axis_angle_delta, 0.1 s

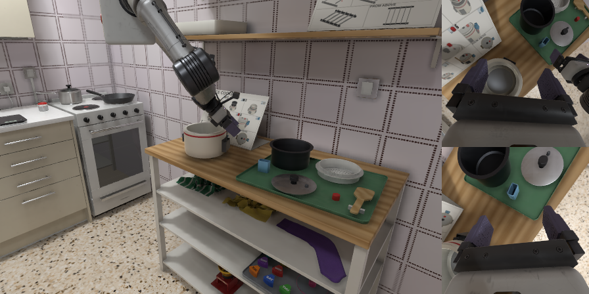R 370 -243 1056, 69 -18 -70, -26 -97 0, 94. L 326 -21 1186, 68 -18 -71, -26 -97 0, 94. Base. Camera 35 -1258 1372, 25 90 -35, 96 -26 0

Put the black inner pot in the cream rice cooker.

right position: 0.0 0.0 0.0; rotation: 0.78 0.55 0.28 0.1
left position: 0.0 0.0 0.0; rotation: 0.79 -0.35 0.50 0.1
base: 3.5 -5.5 5.8
